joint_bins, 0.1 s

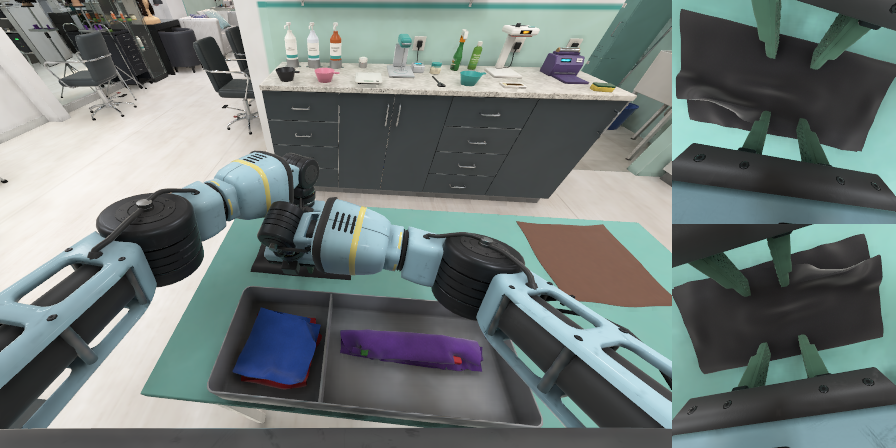R joints 93 -5 -85 71 -126 87 82, 521 89 837, 24 -3 -97, -11 -99 0, 41. L joints 104 2 -98 37 96 -86 -152, 609 86 836, -17 1 -99, 11 99 -1, 38. Torso joints 435. Base. Head 0 46. Camera 179 0 1347, 70 0 -72, 0 -100 0

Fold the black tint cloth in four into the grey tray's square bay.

128 128 128 126 128 127 127 92 128 129 128 129 128 128 129 88 128 128 128 128 128 128
